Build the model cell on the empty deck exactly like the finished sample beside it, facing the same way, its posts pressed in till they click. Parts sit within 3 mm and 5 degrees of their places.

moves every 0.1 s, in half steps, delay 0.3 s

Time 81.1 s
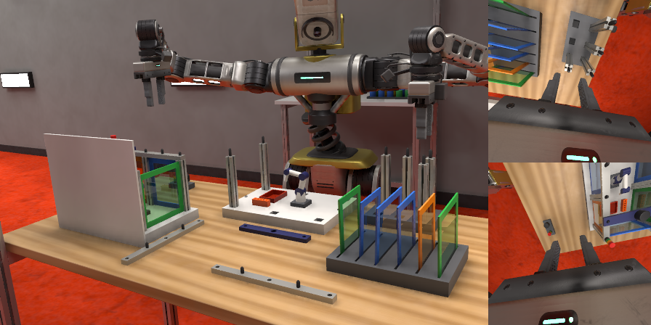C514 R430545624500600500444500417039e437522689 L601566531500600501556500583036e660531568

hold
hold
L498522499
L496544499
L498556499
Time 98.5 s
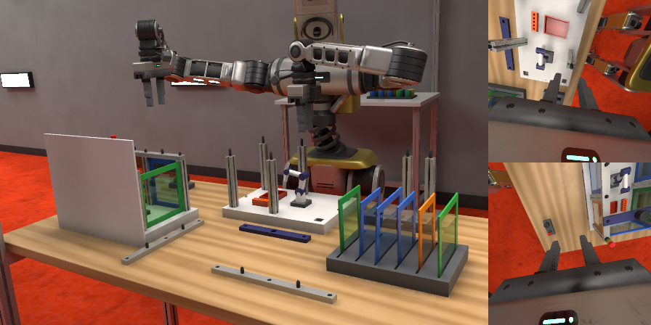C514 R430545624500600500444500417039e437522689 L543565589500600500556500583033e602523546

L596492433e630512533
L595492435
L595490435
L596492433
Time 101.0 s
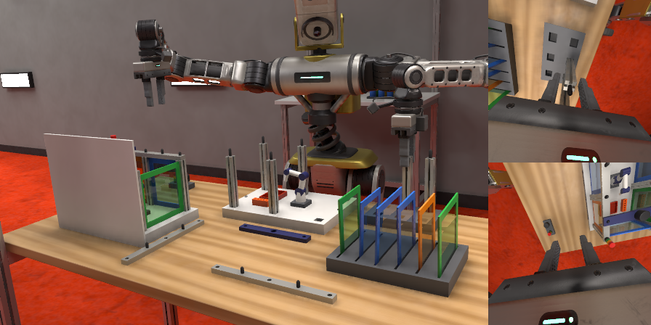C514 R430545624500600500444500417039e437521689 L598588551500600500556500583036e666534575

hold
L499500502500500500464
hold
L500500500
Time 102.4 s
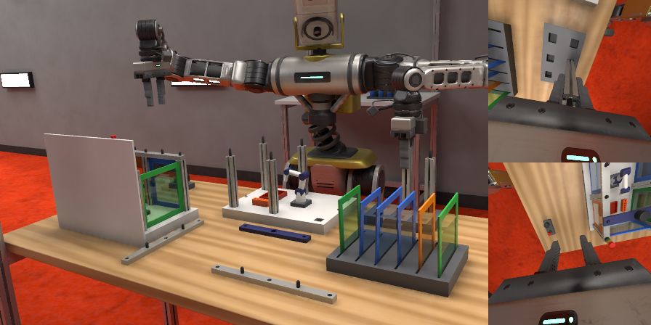C514 R430545624500600500444500417039e437521689 L596584551500600500556500583020e663534572

L380486479
L379488479
L380490479
L388494482
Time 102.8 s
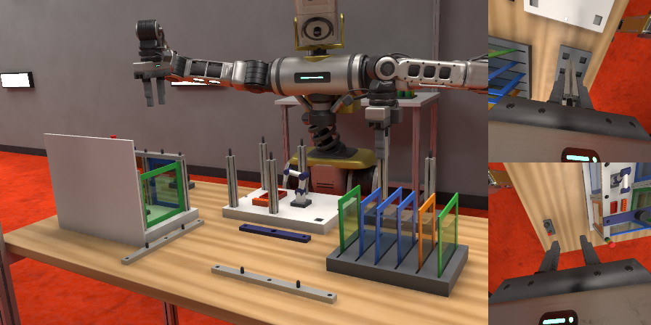C514 R430545624500600500444500417039e437522689 L575578547501600501556499583020e642534555

L398500483
L423512485
L447526489
L475538494
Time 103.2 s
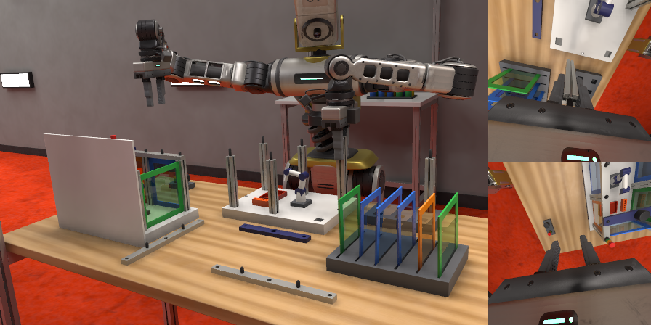C514 R430545624500600500444500417039e437522688 L549576543501600501556499583020e617534546

L492540497
L500526500
hold
hold
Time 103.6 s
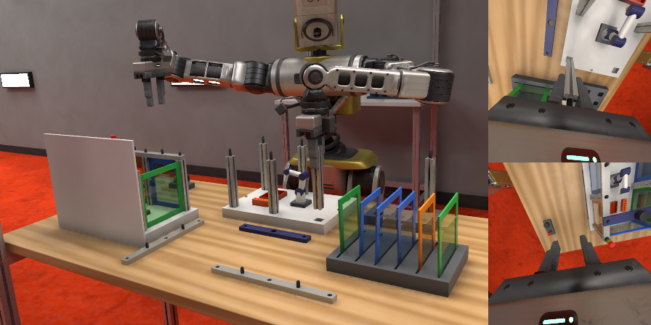C514 R430545624500600500444500417039e437522688 L539582541501600500556500583020e610537546

hold
L501502498
L501506498
L500510500
L500510500
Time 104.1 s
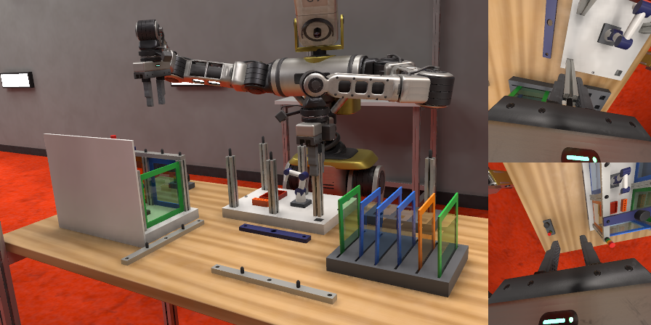C514 R430545624500600500444500417039e437522689 L539584541500600500556500583020e611538546

L500510500
L500512500
L500512500
L500510500
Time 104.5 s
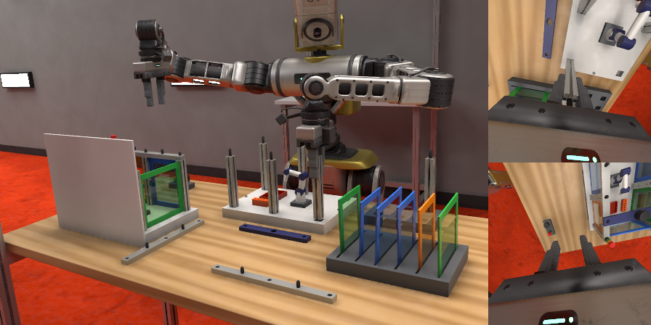C514 R430545624500600500444500417039e437522689 L539587540500600500556500583020e611539546

L500510500
L500510500
L500510500
L500510500
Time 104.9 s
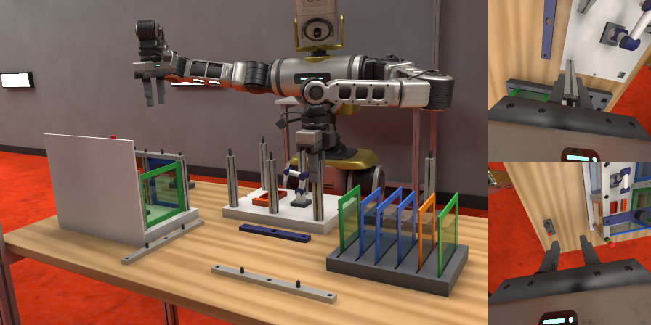C514 R430545624500600500444500417039e437522689 L539589541500600500556500583020e611540546

L500512500
L500514500
L500518500
L500520500
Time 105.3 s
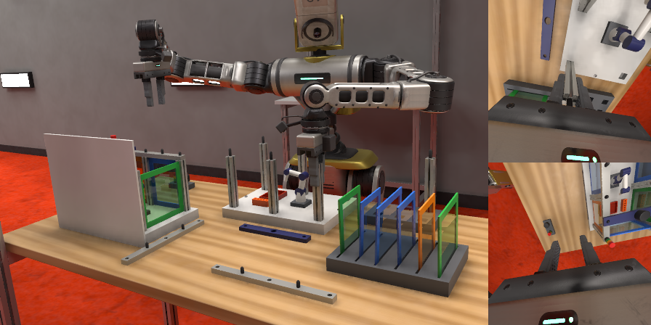C514 R430545624500600500444500417039e437522689 L540591541500600500556500583020e611541546

L501500498
hold
hold
hold
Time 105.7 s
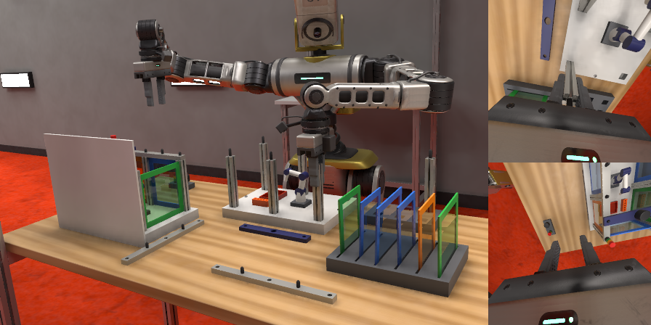C514 R430545624500600500444500417039e437522689 L539591541500600500556500583020e611541546

hold
hold
L500502500500500500514
L500502500500500500513
hold
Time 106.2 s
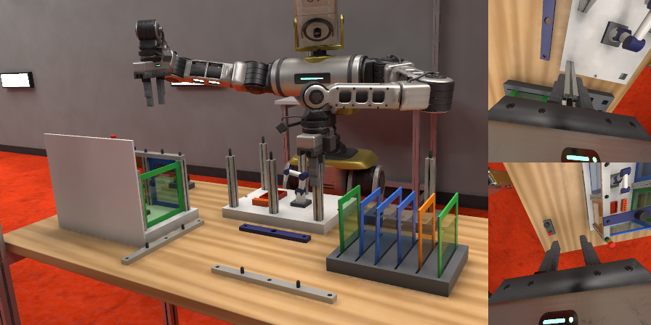C514 R430545624500600500444500417039e437522689 L540591541500600500556500583020e611541546

L500500500
L500490500
L500470500
L500446500
